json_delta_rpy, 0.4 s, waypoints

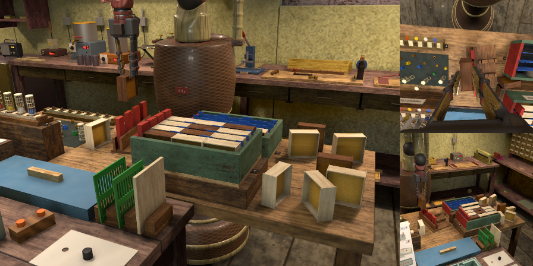R 448 -115 978, -1 0 -100, 4 100 0, 31. Base. Camera 1604 481 1211, -90 -26 -35, -27 96 -2

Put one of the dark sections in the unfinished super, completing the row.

{"arm": {"position": {"x": 24.4, "y": 89.8, "z": -5.5}, "rotation": {"roll": 0.5, "pitch": -0.3, "yaw": 26.2}, "grip": 0.21}}
